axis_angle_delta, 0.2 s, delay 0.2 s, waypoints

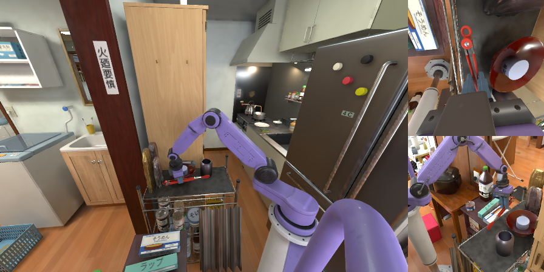R 538 82 96, 13 -23 -97, 81 -54 23, 13. Camera 39 469 647, 58 -70 -41, -77 -64 0

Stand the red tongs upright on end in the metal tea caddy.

position: 0.2 -0.3 8.4; rotation: 0.89 -0.43 0.11 16.3; gripper: 0.6
